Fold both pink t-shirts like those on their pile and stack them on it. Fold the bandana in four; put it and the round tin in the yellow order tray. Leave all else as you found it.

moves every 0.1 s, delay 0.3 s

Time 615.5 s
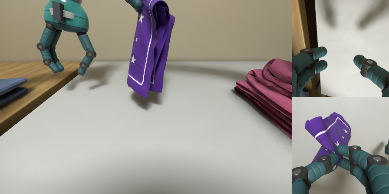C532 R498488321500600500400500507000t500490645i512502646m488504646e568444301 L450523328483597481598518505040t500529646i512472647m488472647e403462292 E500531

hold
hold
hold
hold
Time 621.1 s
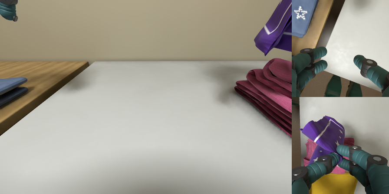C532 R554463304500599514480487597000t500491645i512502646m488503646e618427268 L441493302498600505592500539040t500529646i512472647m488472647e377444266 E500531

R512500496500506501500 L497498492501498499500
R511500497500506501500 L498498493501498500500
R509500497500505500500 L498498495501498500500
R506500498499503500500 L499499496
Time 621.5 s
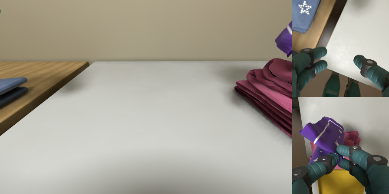C532 R561464302500599514492486599000t500491645i512503646m488503646e623428262 L440492298499600507591498541040t500529646i512472647m488472647e374443262 E500531

R503500499499502500500
R501500500500501500500
hold
hold
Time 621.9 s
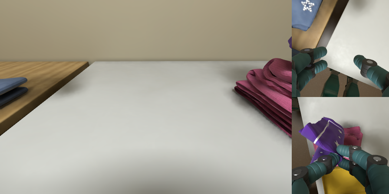C532 R564464301500599513499487599000t500491645i512503646m488503646e626429258 L439491296499600508590497543040t500529646i512472647m488472647e373442259 E500531

hold
hold
B500498500
B500494500
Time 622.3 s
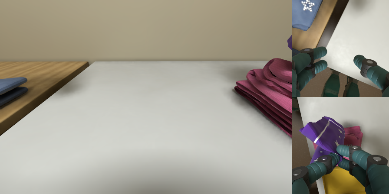C532 R564464301500599514499486599000t500491645i512503646m488503646e626429258 L439491296499600508590497543040t500529646i512472647m488472647e373442259 E500531

B500490500
R502500500 B500487500
B500483500
B500480500
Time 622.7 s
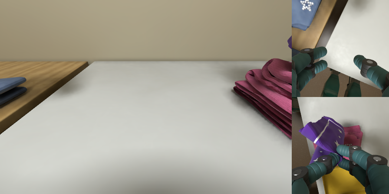C532 R564464301500599514499486599000t500491645i512503646m488503646e625429258 L439491296499600508590497543040t500529646i512472647m488472647e372442259 E500531

B500477500
B500474500
B500472499
B500470499
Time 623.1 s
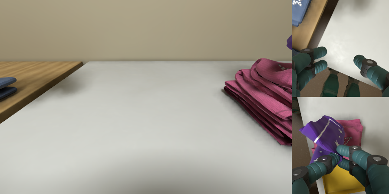C532 R564464301500599514499486599000t500491645i512503646m488503646e625429258 L439491296499600508590497543040t500529646i512472647m488472647e372442259 E500531

B500467500
B500465500
B500464500
B500463500
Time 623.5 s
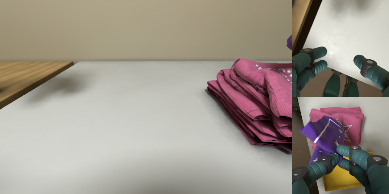C532 R564464301500599514499486599000t500491645i512503646m488503646e624429258 L439491296499600508590497543040t500529646i512472647m488472647e371442259 E500531

B500462500
B500462499
B500461499
B500461500
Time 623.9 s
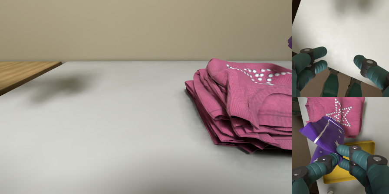C532 R564464301500599514499486599000t500491645i512503646m488503646e624429258 L439491296499600508590497543040t500529646i512472647m488472647e371442259 E500531

B500462500
B500463500
B500465500
B500466500
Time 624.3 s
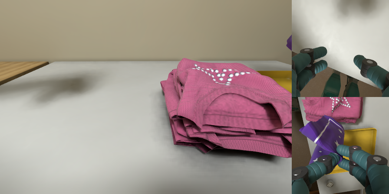C532 R564464301500599514499486599000t500491645i512503646m488503646e623429258 L439491296499600508590497543040t500529646i512472647m488472647e370442259 E500531

B500467499
B500469499
B500472500
B500475500
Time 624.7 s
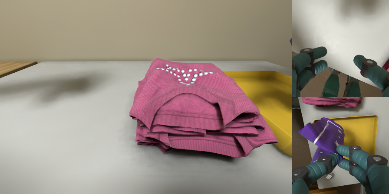C532 R564464301500599514499486599000t500491645i512503646m488503646e624429258 L439491296499600508590497543040t500529646i512472647m488472647e371442259 E500531

B500478500
B500481500
B500484500
L499500500 B500487500
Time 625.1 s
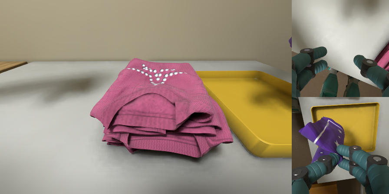C532 R564464301500599514499486599000t500491645i512503646m488503646e624429258 L439491296499600508590497543040t500529646i512472647m488472647e371442259 E500531

B500491500
B500495500
hold
hold
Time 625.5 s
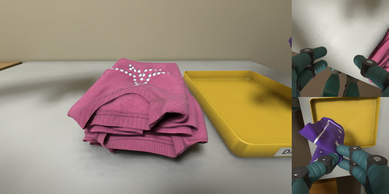C532 R564464301500599514499486599000t500491645i512503646m488503646e625429258 L439491296499600508590497543040t500529646i512472647m488472647e372442259 E500531

hold
hold
hold
hold
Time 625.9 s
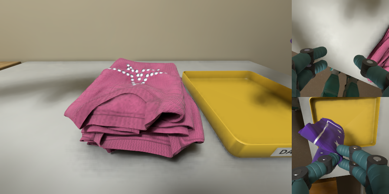C532 R564464301500599514499486599000t500491645i512503646m488503646e626429258 L439491296499600508590497543040t500529646i512472647m488472647e373442259 E500531

hold
hold
hold
hold
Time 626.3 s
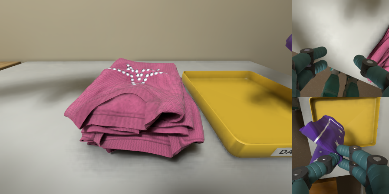C532 R564464301500599514499486599000t500491645i512503646m488503646e626429258 L439491296499600508590497543040t500529646i512472647m488472647e373442259 E500531

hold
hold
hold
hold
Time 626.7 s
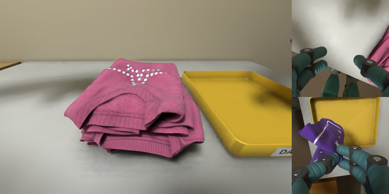C532 R564464301500599514499486599000t500491645i512503646m488503646e626429258 L439491296499600508590497543040t500529646i512472647m488472647e373442259 E500531

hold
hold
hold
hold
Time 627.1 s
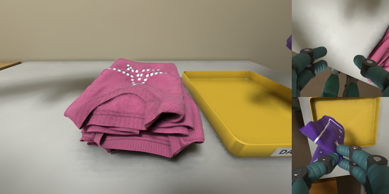C532 R564464301500599514499486599000t500491645i512503646m488503646e626429258 L439491296499600508590497543040t500529646i512472647m488472647e373442259 E500531

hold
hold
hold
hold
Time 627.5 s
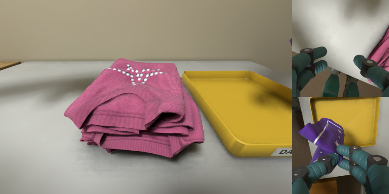C532 R564464301500599514499486599000t500491645i512503646m488503646e626429258 L439491296499600508590497543040t500529646i512472647m488472647e373442259 E500531

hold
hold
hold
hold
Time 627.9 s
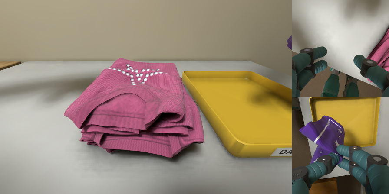C532 R564464301500599514499486599000t500491645i512503646m488503646e626429258 L439491296499600508590497543040t500529646i512472647m488472647e373442259 E500531

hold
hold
R500503500
R500506499499500500500
R500509499
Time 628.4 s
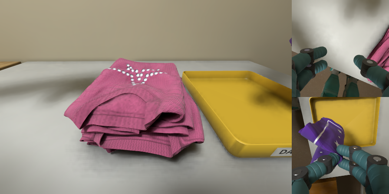C532 R564464301500599514499486599000t500491645i512503646m488503646e626429258 L439491296499600508590497543040t500529646i512472647m488472647e373442259 E500531

R500511499499500500500
R500513499498500500500
R499515499
R499517499498500500500
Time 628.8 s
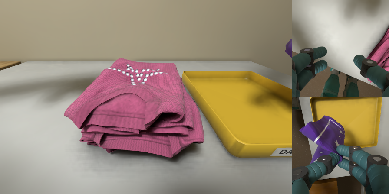C532 R564466300500599513499487599000t500491645i512503646m488503646e626429258 L439491296499600508590497543040t500529646i512472647m488472647e373442259 E500531

R499519499498500500500
R499521499498499501500
R499523499498499501500
R498523500497500500500
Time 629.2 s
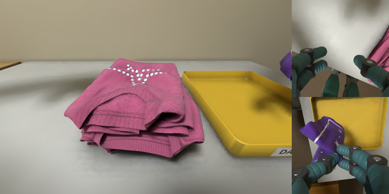C532 R564473300500599510499490599000t500491645i512503646m488503646e627431258 L439491296499600508590497543040t500529646i512472647m488472647e373442259 E500531

R498523500497500500500
R498524501497500500500
R498524502496500500500
R497524504495500500500
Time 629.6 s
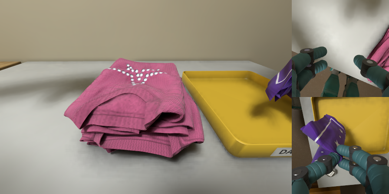C532 R563482300500600507498493600000t500491645i512503646m488503646e627434259 L439491296499600508590497543040t500529646i512472647m488472647e373442259 E500531

R497524506495500500500
R498522508496500500500e495504510
R499519509496500500500e495506511
R500517513496500500500e494508512
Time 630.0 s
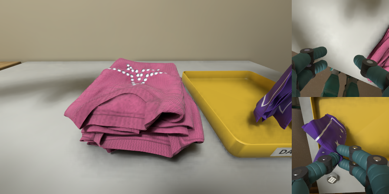C532 R562493301500600500498500600000t500491645i512503646m488503646e626438263 L439491296499600508590497543040t500529646i512472647m488472647e373442259 E500531

R500516518496500500500
R500516521496500500500
R499515521496500500500
R499517519496500500500
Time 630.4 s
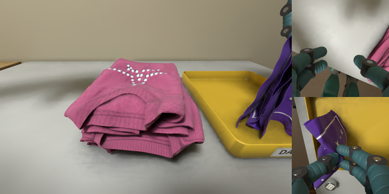C532 R562502305500600494498506600000t500491645i512503646m488503646e624441268 L439491296499600508590497543040t500529646i512472647m488472647e373442259 E500531

R500517517497500500500
R500518516497500500500
R500518516497500500500
R500519515497500500500
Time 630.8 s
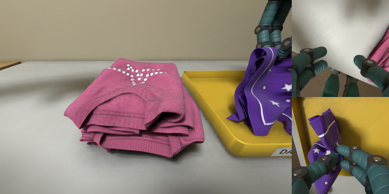C532 R561508314500599487498513599000t500491645i512503646m488503646e619445275 L439491296499600508590497543040t500529646i512472647m488472647e373442259 E500531

R500519514497500500500
R499518513497500500500
R499517511497500500500
R500516509498500500500
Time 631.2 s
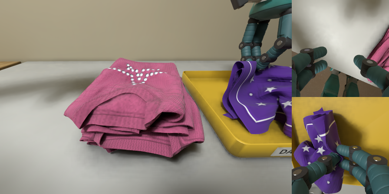C532 R561517320500598482498518598000t500491645i512503646m488503646e615450280 L439491296499600508590497543040t500529646i512472647m488472647e373442259 E500531

R500514507498500500500
R500512506498500500500
R500511505
R500509504499500500500e495502504
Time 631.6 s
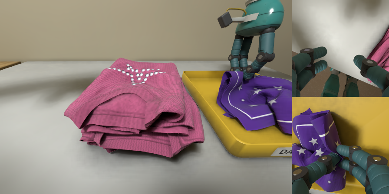C532 R561524325500597477498523597000t500491645i512503646m488503646e611455285 L439491296499600508590497543040t500529646i512472647m488472647e373442259 E500531

R500506503
R500503502
hold
hold
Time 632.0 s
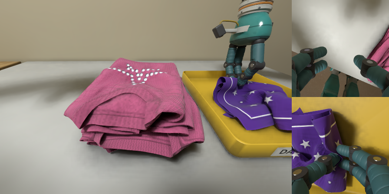C532 R561529327500597474498526597000t500491645i512503646m488503646e608457287 L439491296499600508590497543040t500529646i512472647m488472647e373442259 E500531

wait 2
E491501
E467503
E434505
E405507
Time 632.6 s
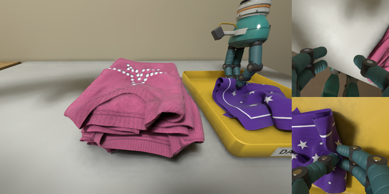C532 R561530328500597474498526597000t500491645i512503646m488503646e608458287 L439491296499600508590497543040t500529646i512472647m488472647e373442259 E500531

E389509
E393509
E415507
E449504
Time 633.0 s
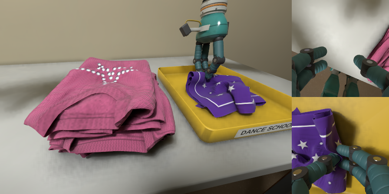C533 R538529339506597475476525594000t500491645i512503646m488503646e592457310 L425491280497600508578497562040t500529646i512472647m488472647e369441230 E487532

hold
hold
hold
hold
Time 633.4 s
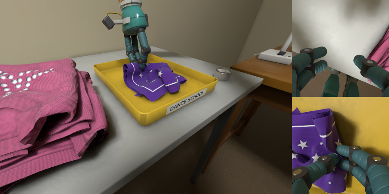C535 R493529345515597480442525577000t500491645i512503646m488503646e554457339 L412490248495600506548497588040t500529646i512472647m488472647e379441179 E465534

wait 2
R499503501
R498506501501500501500
R497509502502500501500
R497509503502500501500
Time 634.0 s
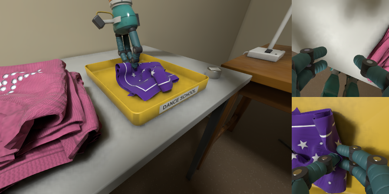C535 R489529345516597480440525576000t500491645i512503646m488503646e551457341 L411490245494600506546497589040t500529646i512472647m488472647e381440176 E463534

R497509502502501502500
R498507502
R499504501
hold
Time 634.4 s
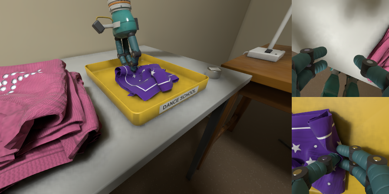C535 R488532346515597482440523576000t500491645i512503646m488503646e550458341 L411490245494600506546497589040t500529646i512472647m488472647e381440176 E463534

hold
hold
Rt500526484i500480488m500479488
R500500501t500516490i500490493m500489493
Rt500498498i500508499m500508499
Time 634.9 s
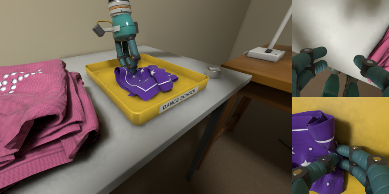C535 R487534346513598483440521577000t500491645i512503646m488503646e550459341 L411490245494600506546497589040t500529646i512472647m488472647e381441176 E463534

Rt500485501i500519501m500519501
Rt500482503i500520502m500520501
hold
Rt500494500i500506500m500507500
R500501500i500504500m500504500
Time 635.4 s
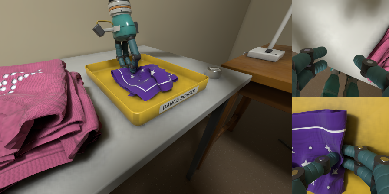C535 R487534347513598483440521577012t500485644i512513646m488513646e550459341 L411490245494600506546497589040t500529646i512472647m488472647e381440176 E463534

Rt500501500
Ri500503501m500503501
R499501501
Ri500503501m500503501
hold
R499501501i500503501m500503501
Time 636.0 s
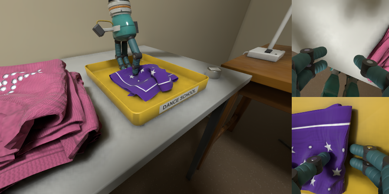C535 R487534346513598483440521577029t500476646i512522646m488522646e550459341 L411490245494600506546497589040t500529646i512472647m488472647e381441176 E463534

hold
R499501501i500504502m500504502
hold
R499500501
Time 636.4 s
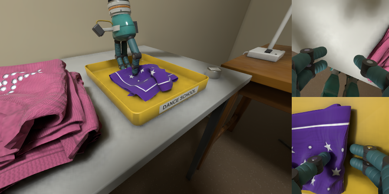C535 R487534347513598483440521577029t500476646i512522646m488522646e550459341 L411490245494600506546497589040t500529646i512472647m488472647e381441176 E463534

R500500501i500504501
R500499501501499501500
R500498500502499502500
R500496499503500502500i500501500m500502500
R501494499i500498499m500498499
